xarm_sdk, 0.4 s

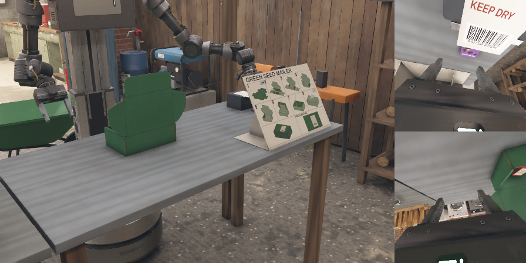R 443 -293 151, 66 9 -75, -13 99 1, 80. L 482 653 87, 47 7 -88, -13 99 1, 80. Base. Camera 1874 -570 574, -80 49 -34, 53 85 -2
right.set_servo_cartesian([443.1, -292.9, 150.8, 179.6, 41.7, -172.8])
right.set_gripper_position(616)
left.set_servo_cartesian([482.3, 653.5, 87.4, 179.5, 28.2, -172.8])
left.set_gripper_position(621)
base.move(0.0, 0.0, 0.0)

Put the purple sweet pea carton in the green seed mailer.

right.set_servo_cartesian([443.0, -293.3, 150.6, 179.5, 41.7, -172.9])
left.set_servo_cartesian([479.3, 679.6, 77.5, 180.1, 26.1, -170.6])
base.move(-0.2, 0.0, 0.0)
